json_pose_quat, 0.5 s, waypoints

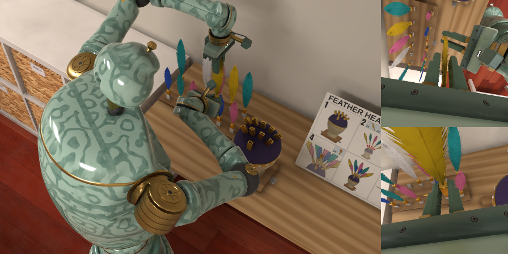R 445 180 255, 73 41 -55, 49 -87 0, 13. L 449 184 399, 0 0 -100, -88 -47 0, 16. Base. Camera -150 -782 1546, 28 55 -79, 89 -46 0
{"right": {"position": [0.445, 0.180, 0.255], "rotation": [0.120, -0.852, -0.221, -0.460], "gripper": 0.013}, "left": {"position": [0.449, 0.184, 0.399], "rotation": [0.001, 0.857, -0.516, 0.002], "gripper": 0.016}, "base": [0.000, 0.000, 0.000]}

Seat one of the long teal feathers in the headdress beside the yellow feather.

{"right": {"position": [0.452, 0.165, 0.261], "gripper": 0.000}, "left": {"position": [0.442, 0.206, 0.400], "rotation": [0.001, 0.857, -0.515, 0.002], "gripper": 0.034}}
